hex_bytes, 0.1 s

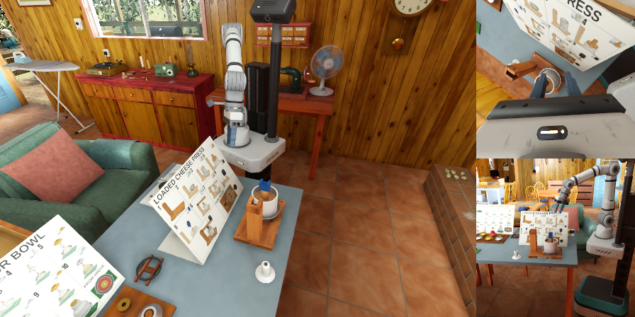R -47 486 796, -11 94 -31, -27 27 92, 36. Base. Camera 789, -2 58 82, 100 4 0

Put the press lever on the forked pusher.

9058917D17C27EF981ABD800800800
